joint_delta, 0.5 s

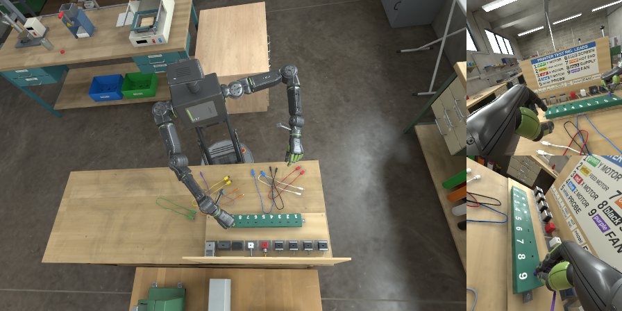R joints 71 -1 -54 31 61 -53 -18, 692 -5 80, 2 2 -100, 77 64 3, 0, tips 15 39 124, 24 47 124, 6 45 124, -10 41 60, -22 40 55. L joints 51 94 -61 107 130 -12 -18, 499 385 229, 43 -45 -78, -88 0 -48, 13, tips 15 -27 125, 16 -67 126, 7 -43 74, -10 -40 66, -22 -39 59. Torso joints 465. Base. Camera 1019 145 1492, -46 -3 -89, 23 96 -15

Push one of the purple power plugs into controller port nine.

R505504499515494485515500t500505499i500500500m500501500r500500500l500500500 L501503499503503501498501t500500500i500500500m500500500l500500500 B500500500
